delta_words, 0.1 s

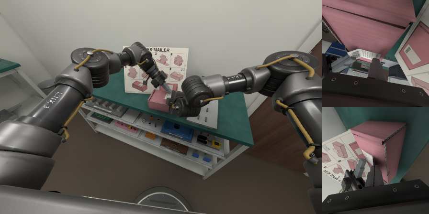R 49 400 446, -24 54 81, -18 79 -58, 0. L 53 397 522, 65 71 -27, 34 5 94, 0. Base. Head 6 46. Camera 485, 0 71 70, 100 0 0

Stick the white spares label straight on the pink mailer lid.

R left 1 near 1 close 1 L right 4 down 9 near 1 tipaway 0 open 1 B500500500
